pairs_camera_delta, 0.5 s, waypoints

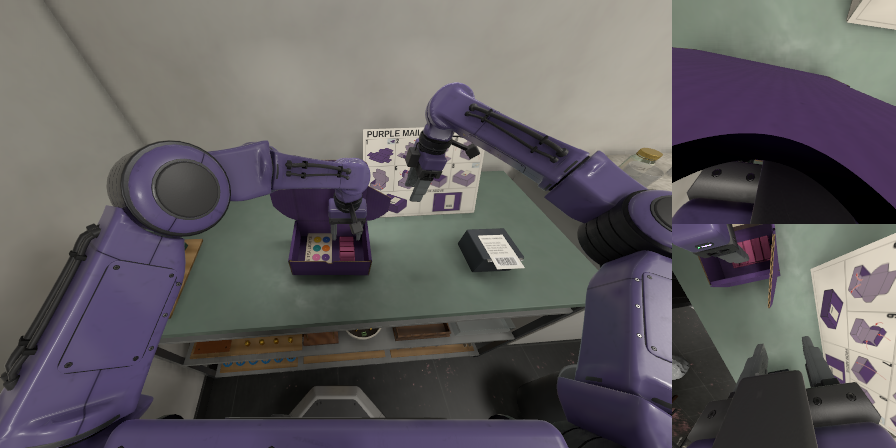R 209 -93 602, -7 66 75, 0 -75 66, 51. L 30 30 656, 0 65 76, 100 0 0, 58. Base. Head 0 49. Camera 1457, 0 -66 -75

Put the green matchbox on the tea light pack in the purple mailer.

R: position x=+0 y=+0 z=+0 | L: position x=-189 y=+6 z=-45 rotation rx=-0.5 ry=-1.3 rz=-0.9 | base forward=+0 left=+0 turn_left=+0.0
